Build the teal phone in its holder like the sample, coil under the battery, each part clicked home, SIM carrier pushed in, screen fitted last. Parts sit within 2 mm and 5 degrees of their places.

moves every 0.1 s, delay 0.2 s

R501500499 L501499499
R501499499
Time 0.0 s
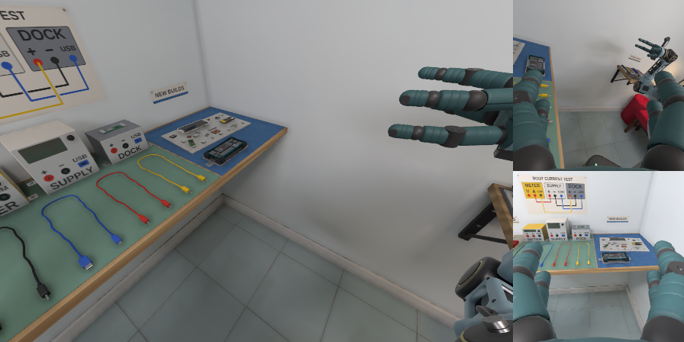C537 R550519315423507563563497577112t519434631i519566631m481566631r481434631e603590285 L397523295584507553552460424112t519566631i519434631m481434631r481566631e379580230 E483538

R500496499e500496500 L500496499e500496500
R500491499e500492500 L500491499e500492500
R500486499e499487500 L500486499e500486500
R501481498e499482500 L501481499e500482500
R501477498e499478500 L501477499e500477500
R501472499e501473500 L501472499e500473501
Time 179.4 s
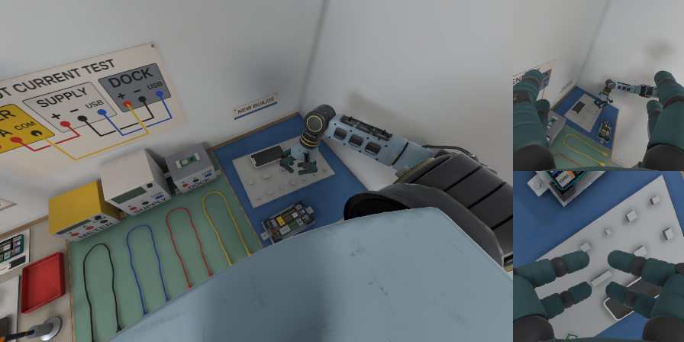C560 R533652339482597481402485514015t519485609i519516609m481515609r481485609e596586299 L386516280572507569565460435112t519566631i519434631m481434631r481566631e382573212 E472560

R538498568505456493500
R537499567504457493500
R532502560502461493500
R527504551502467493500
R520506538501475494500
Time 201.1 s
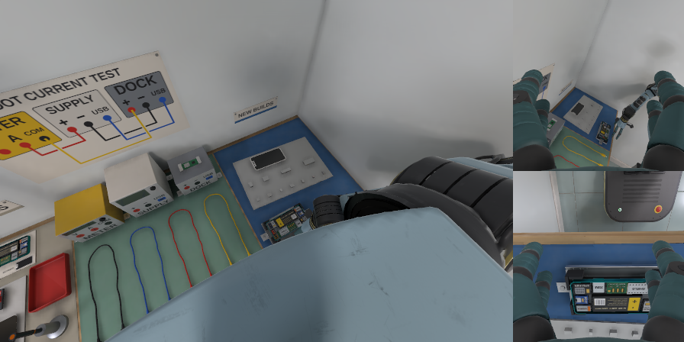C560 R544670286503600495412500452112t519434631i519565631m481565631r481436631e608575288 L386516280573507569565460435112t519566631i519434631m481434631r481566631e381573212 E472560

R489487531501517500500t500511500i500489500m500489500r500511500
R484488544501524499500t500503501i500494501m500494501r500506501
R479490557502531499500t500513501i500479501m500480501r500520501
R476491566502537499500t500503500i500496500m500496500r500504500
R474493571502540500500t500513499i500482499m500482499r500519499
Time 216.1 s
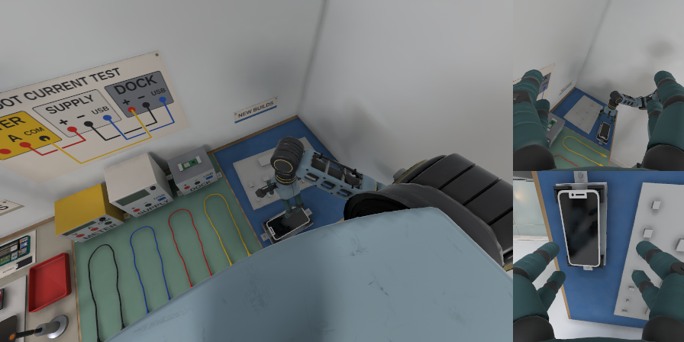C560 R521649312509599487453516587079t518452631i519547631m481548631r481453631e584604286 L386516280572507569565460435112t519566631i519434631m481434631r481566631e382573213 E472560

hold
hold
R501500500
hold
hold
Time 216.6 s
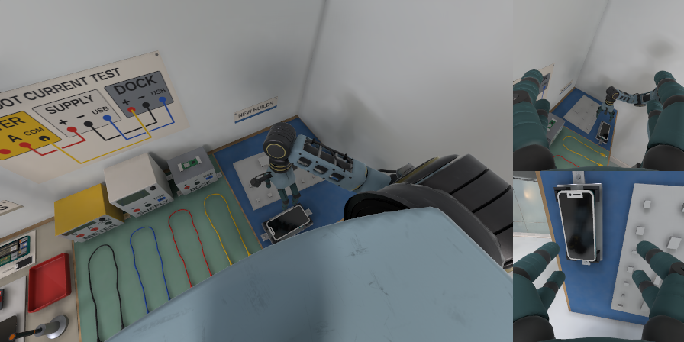C560 R519645315511598483454520586079t518452631i519547631m481548631r481452631e582603293 L386516279572507569565460435112t519566631i519434631m481434631r481566631e381573212 E472560

hold
hold
hold
hold
hold
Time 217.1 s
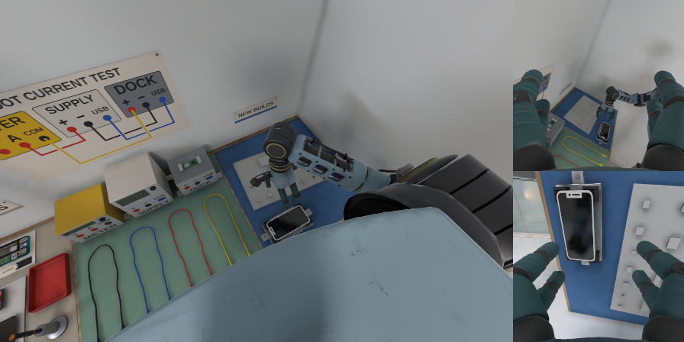C560 R519645315511598483454520586079t518452631i519547631m481548631r481452631e582603293 L386516280573507569565460435112t519566631i519434631m481434631r481566631e382573212 E472560

hold
hold
hold
hold
hold
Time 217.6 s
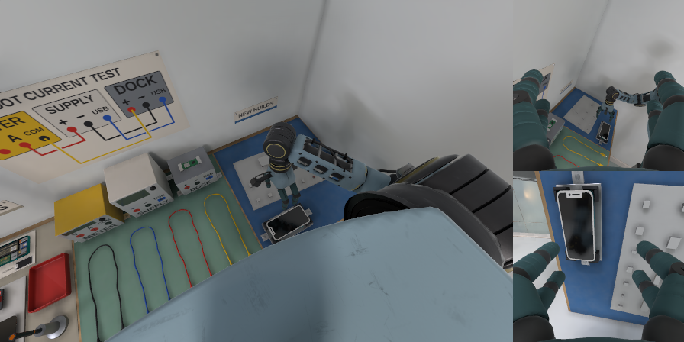C560 R519645315511598483454520586079t518452631i519547631m481548631r481452631e582603293 L386516280573507569565460435112t519566631i519434631m481434631r481566631e382573212 E472560

hold
hold
hold
hold
hold
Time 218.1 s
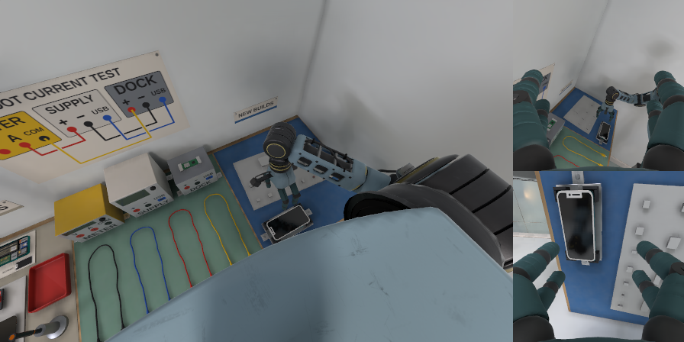C560 R519645315511598483454520586079t518452631i519547631m481548631r481452631e582603293 L386516280573507569565460435112t519566631i519434631m481434631r481566631e382573212 E472560

done
